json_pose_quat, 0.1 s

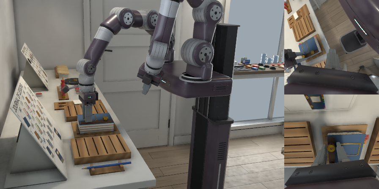R 481 23 943, 1 0 -100, 13 -99 0, 33. L 242 98 1072, 3 -53 -85, -77 54 -36, 0. Base. Camera 645 1284 1426, -30 -91 -28, -95 30 3
{"right": {"position": [0.481, 0.023, 0.943], "rotation": [0.000, -0.998, -0.065, -0.004], "gripper": 0.033}, "left": {"position": [0.242, 0.098, 1.072], "rotation": [0.103, 0.410, -0.870, 0.253], "gripper": 0.000}, "base": [0.000, 0.000, 0.000]}

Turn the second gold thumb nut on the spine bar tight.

{"right": {"position": [0.480, 0.023, 0.942], "rotation": [0.001, -0.997, -0.081, -0.002]}}
